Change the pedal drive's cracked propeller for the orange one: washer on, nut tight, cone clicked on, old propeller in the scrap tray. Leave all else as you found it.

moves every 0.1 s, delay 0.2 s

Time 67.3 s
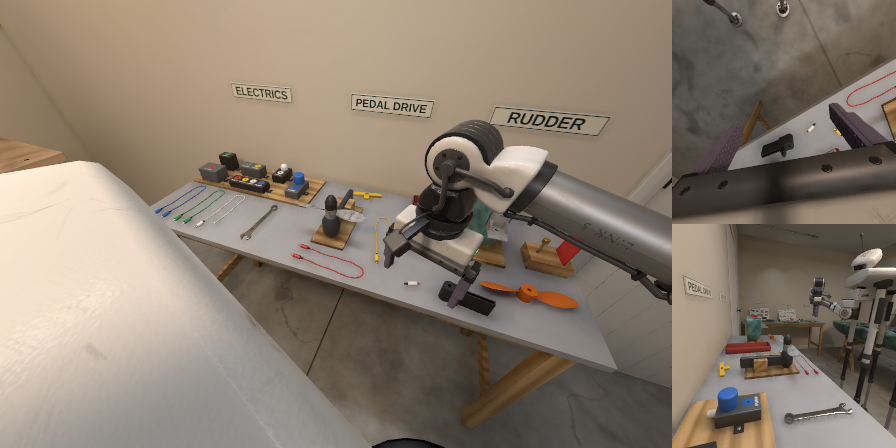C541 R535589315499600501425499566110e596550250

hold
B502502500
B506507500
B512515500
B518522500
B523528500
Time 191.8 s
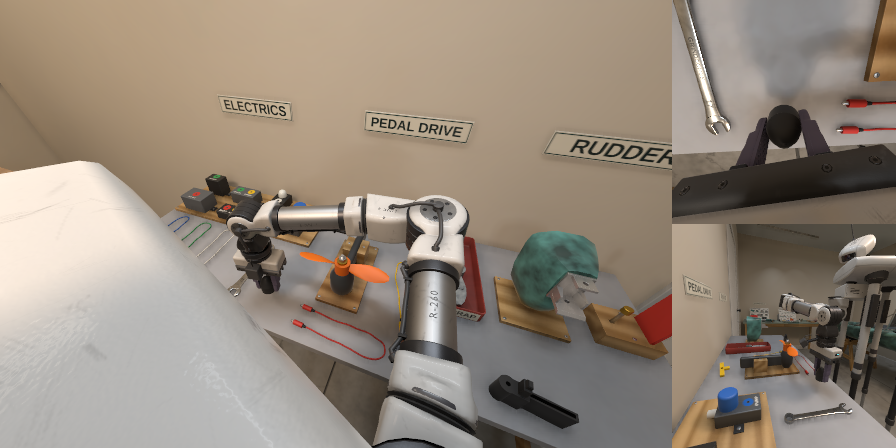C541 R454637347500600500598500482038e540568325

R532459502500499500500
R537465503
R541471503
R546477503499499500500
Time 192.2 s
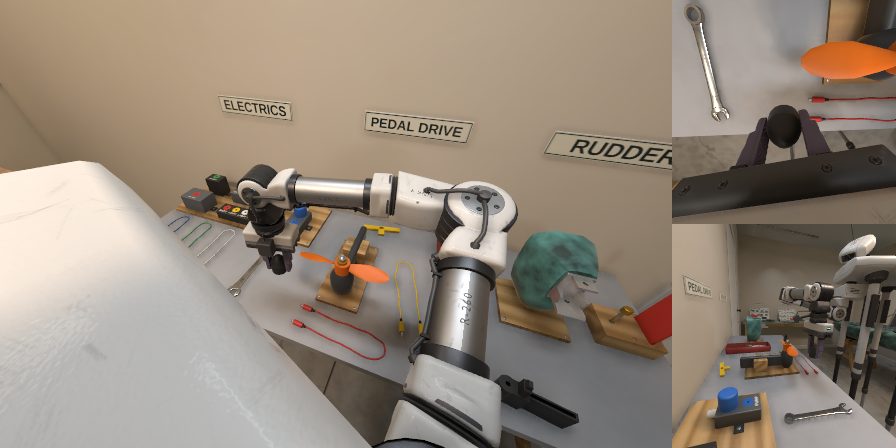C541 R465618348500600501599500484038e550558319

R548483503
R547489504500499499500
R544495504500499499500
R537500503
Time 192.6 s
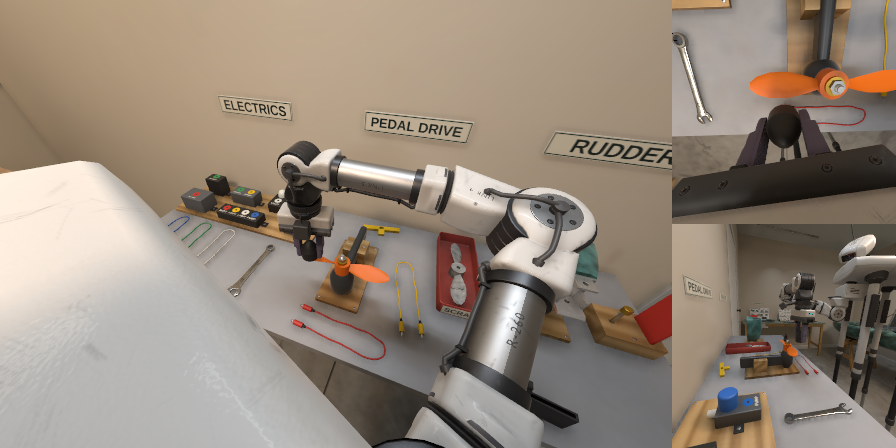C541 R486608350500600500599500485038e564554309

R529504502500499500500e518509486
R519504501
R511503501500499500500
hold
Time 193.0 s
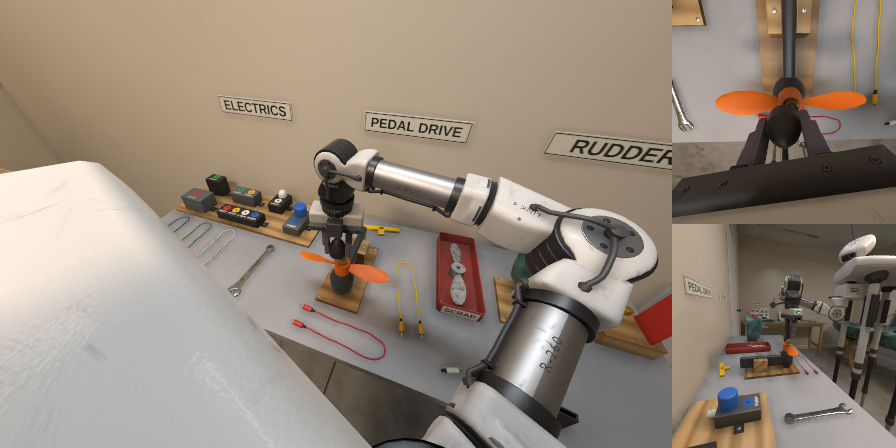C541 R500609351500600501599500486038e575556301

R501501500
hold
hold
hold
R500501500
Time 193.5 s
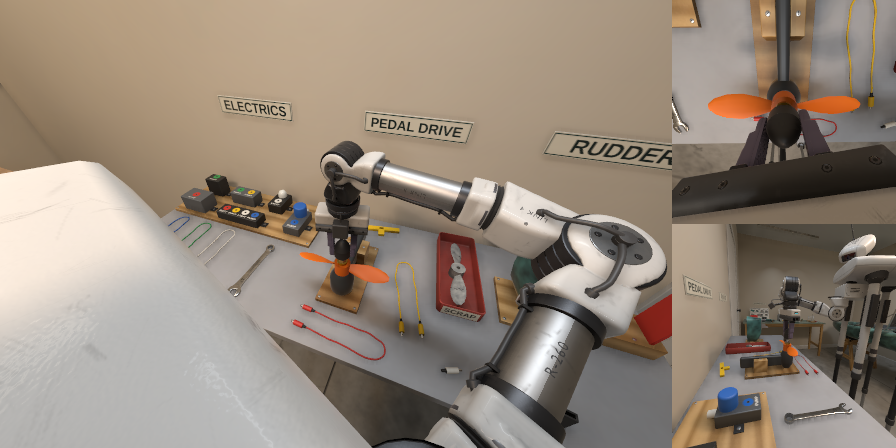C541 R502609351500600501599500487038e576557299

R501503501
R501504501
R500505500
R499506500
R500506500
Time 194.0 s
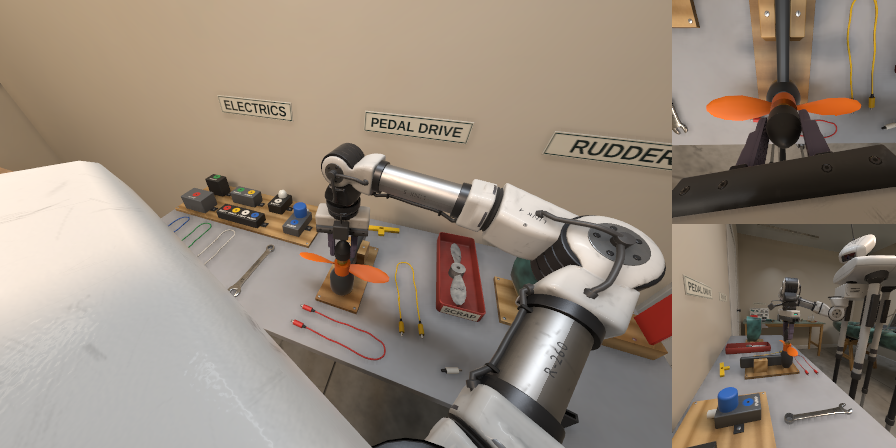C541 R503611351500600501599500487038e577558299

R500505500
R500505500
R500505500
R500506500
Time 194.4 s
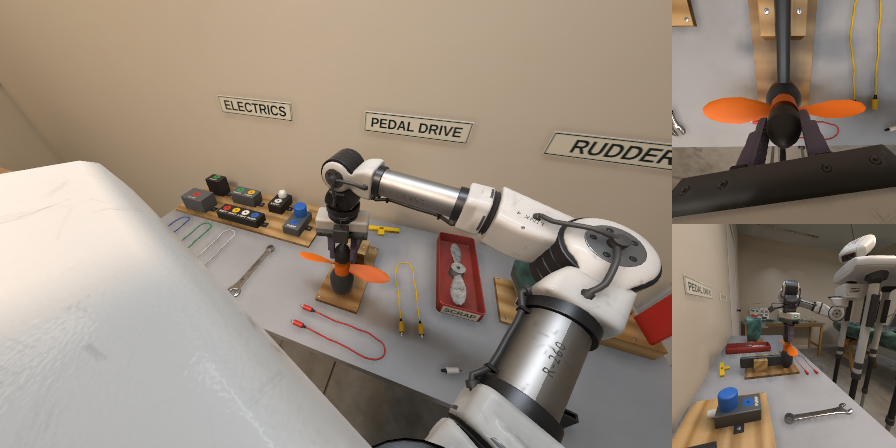C541 R502613351500600501599500487038e577559299

R500506500
R500505500
R500505500
R500505500
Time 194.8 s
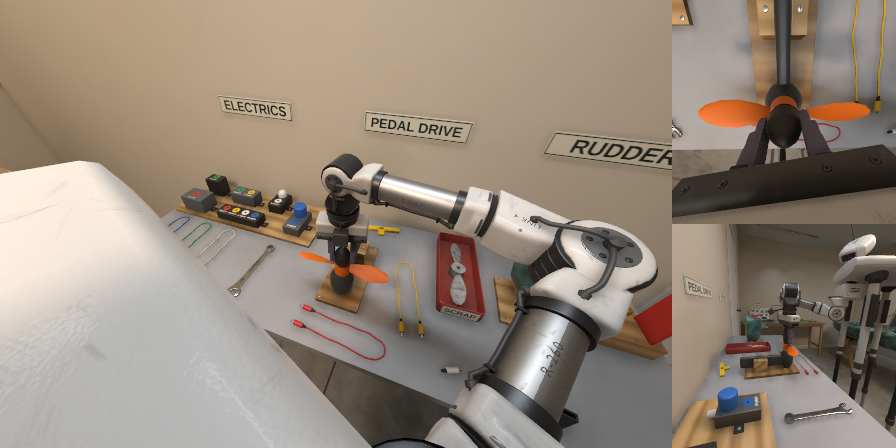C541 R502616351500600501599500487038e577560300

R500507500
R500509500
R500512500
R500514500
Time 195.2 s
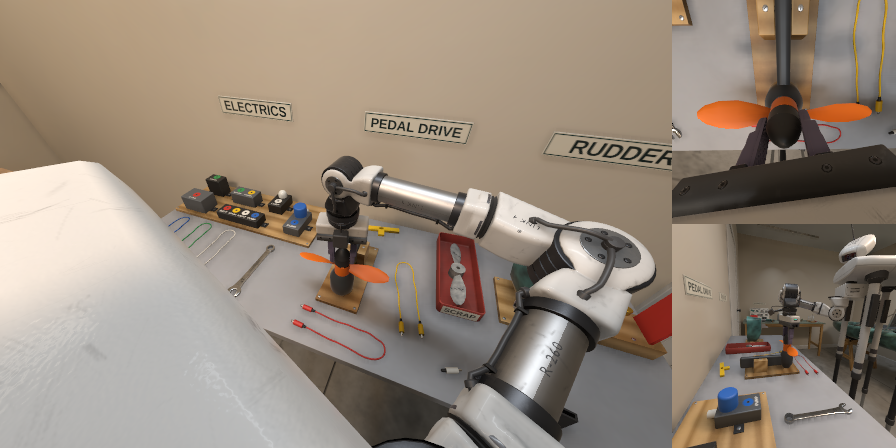C541 R503617352500600501599500487038e577560300

R500501501
hold
R500500500
hold
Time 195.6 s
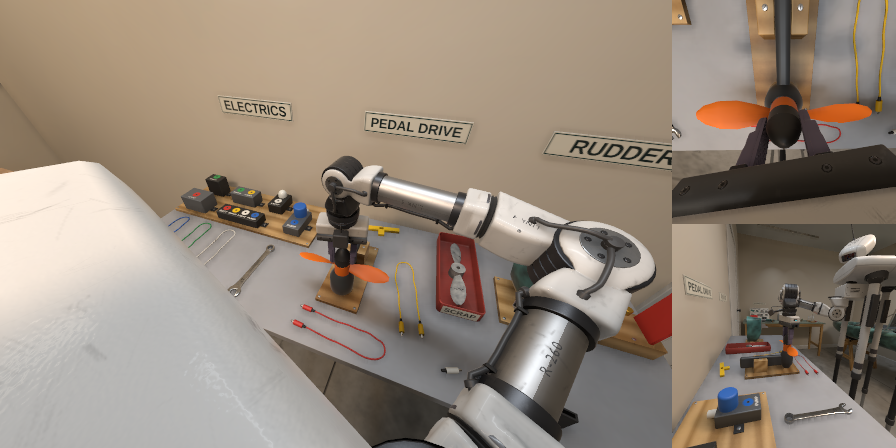C541 R502617351500600500599500487038e577560300

hold
hold
R500499500
R500498500
hold
hold
R500500500
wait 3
R500500500500500500532
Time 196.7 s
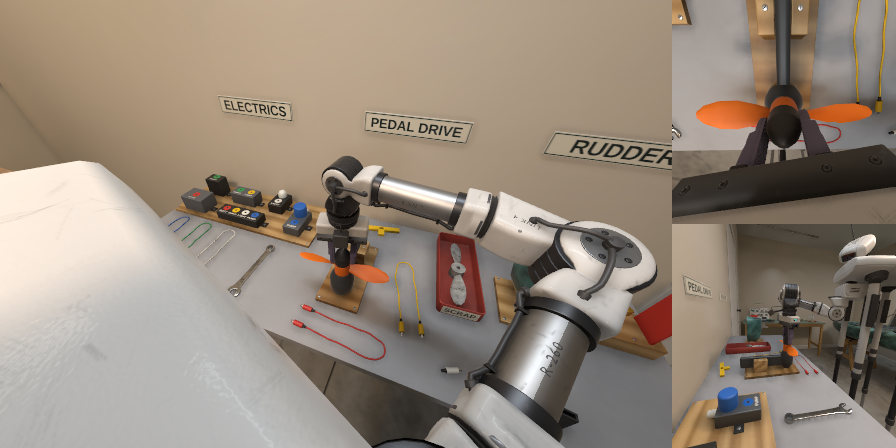C541 R503617351500600501599500487038e577560300

hold
hold
hold
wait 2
R500498500
